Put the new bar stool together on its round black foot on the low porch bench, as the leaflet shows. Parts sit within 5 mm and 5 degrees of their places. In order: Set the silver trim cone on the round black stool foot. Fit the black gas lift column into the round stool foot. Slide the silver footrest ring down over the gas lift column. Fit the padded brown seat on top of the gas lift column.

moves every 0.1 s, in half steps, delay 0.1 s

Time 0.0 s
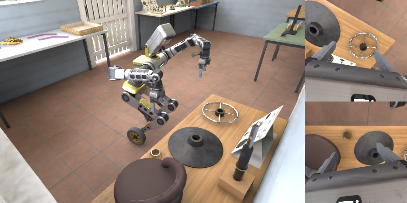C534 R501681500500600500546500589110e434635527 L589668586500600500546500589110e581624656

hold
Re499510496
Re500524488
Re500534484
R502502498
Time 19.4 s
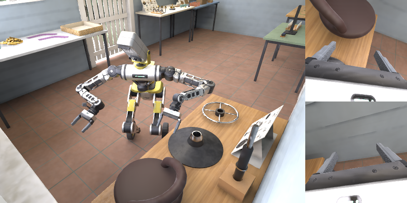C534 R364715491441535427422500563109e350698587 L511710475459567438417500556110e592677550

B505500489
R502498498 L502500500
hold
R500500500
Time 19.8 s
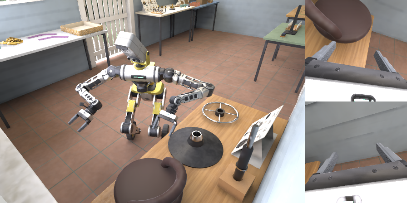C534 R359715492438534429425500566109e350698589 L505710471456567440419500559110e590677543

hold
hold
L511500496500496500500
L528502490498490502500
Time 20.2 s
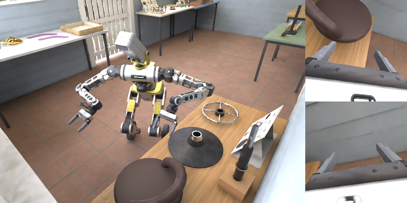C534 R359715492438534429425500566109e350698589 L506710471456567440419500559110e590677543

L552504479495482503500
L571506470493474503500
L584506466491468503500
L592506465491466505500
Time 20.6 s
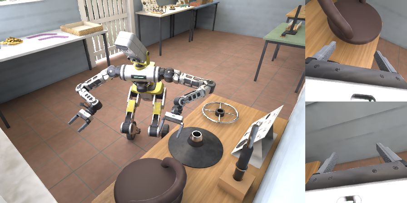C534 R359715492438534429425500566109e350698589 L518711465465564431411500545110e593675548

L596506464491466505500
L596508464490464502500
L596508466490464500500
L596506466490466500500
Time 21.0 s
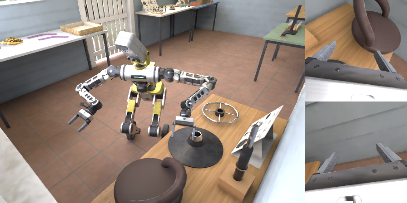C534 R359715492438534429425500566109e350698589 L539712457484557420402500520110e595670555

L596506466490466500500
L596508468490464499500
L596506468490464499500
L596506468490466499500
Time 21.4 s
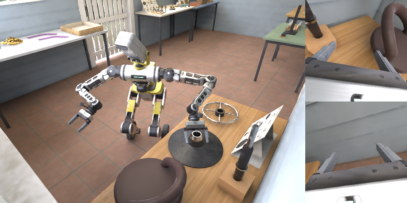C534 R359715492438534429425500566109e350698589 L561714450506551414400500493110e596670556

L598508468490466499500
L598506468490464497500
L596506470490464497500
L593506472490466497500
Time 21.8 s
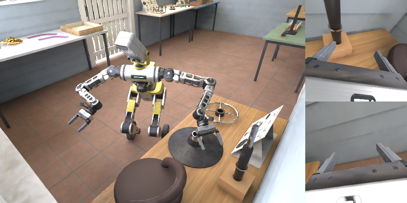C534 R359715492438534429425500566109e350698589 L582715442530544415406500467110e595673553

L585506474493468495500
L572504478495472495500
L551502485494482497500
L532500491496490497500
